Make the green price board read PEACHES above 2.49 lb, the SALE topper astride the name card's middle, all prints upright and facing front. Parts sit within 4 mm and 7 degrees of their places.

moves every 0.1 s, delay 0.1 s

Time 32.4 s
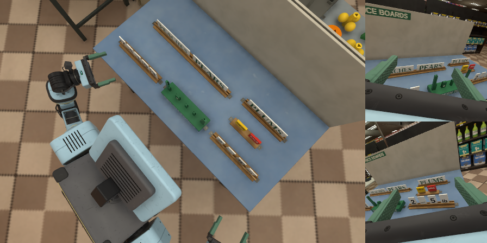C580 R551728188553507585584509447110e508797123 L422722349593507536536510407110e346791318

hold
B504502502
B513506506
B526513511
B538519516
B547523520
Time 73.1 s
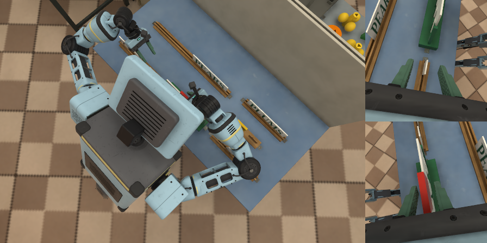C580 R504757327459580543572500569034e568740245 L459756377543579456428501430051e369749384

R500489500
R500477499500500500509
R502465494
R506461485
R511472471
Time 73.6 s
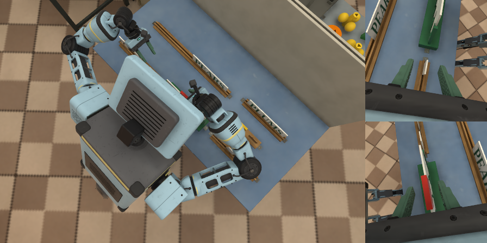C580 R504747325459580543572500569048e568735245 L459756377543579456428501430051e369749384

R516486458e510494461
R518496453
R517499455
R514501463
R510501474
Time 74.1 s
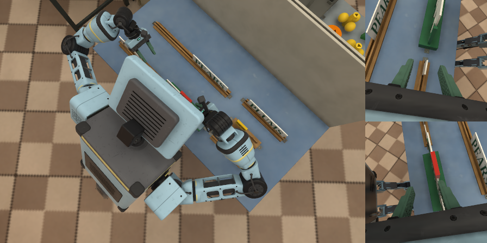C580 R512739304459580544572500569048e572733225 L459756376543579456428501430051e369749384

R505501486
hold
hold
hold
hold
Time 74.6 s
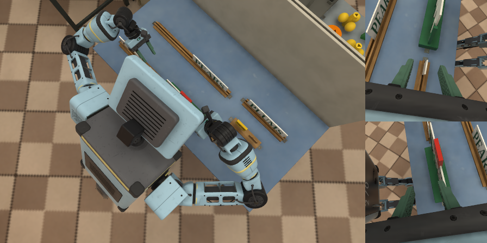C580 R515739297459580543572500569048e573735217 L459756377543579456428501430051e369749384

hold
hold
hold
hold
hold
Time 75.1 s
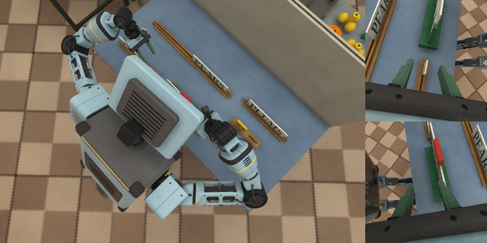C580 R515739297459580543572500569048e573735218 L459756376543579456428501430051e369749384

hold
hold
hold
hold
hold
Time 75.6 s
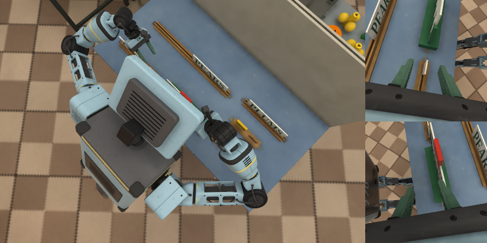C580 R515739297459580543572500569048e573735218 L459756376543579456428501430051e369749384

done
